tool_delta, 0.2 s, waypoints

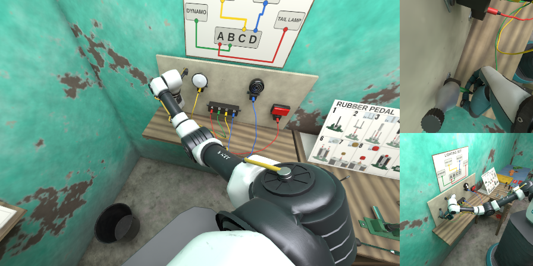R -143 536 664, -57 63 53, 64 74 -20, 1, tips 17 34 106, 18 56 109, 7 45 63, -10 43 56, -22 42 51. Base. Head -41 48. Camera 639, 2 77 64, 100 -2 0

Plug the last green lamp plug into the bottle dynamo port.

R501500501500500500506t500495500i499505500m500500500r500499501l500500500 B500500500
